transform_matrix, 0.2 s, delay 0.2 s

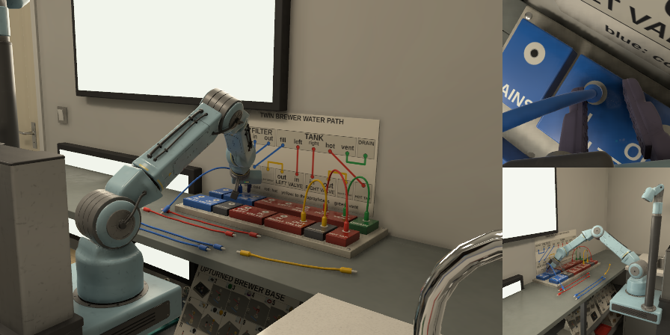R 745 160 63, 48 41 -77, 65 -76 0, 30. Base. Camera -575 -856 474, 79 58 -19, 59 -81 2
matrix: 0.589 0.650 0.480 0.745 0.503 -0.760 0.411 0.160 0.632 -0.001 -0.775 0.063; gripper: 0.030
base: 0.000 0.000 0.000

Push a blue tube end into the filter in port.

matrix: 0.672 0.584 0.455 0.702 0.442 -0.809 0.387 0.163 0.594 -0.059 -0.802 0.109; gripper: 0.027
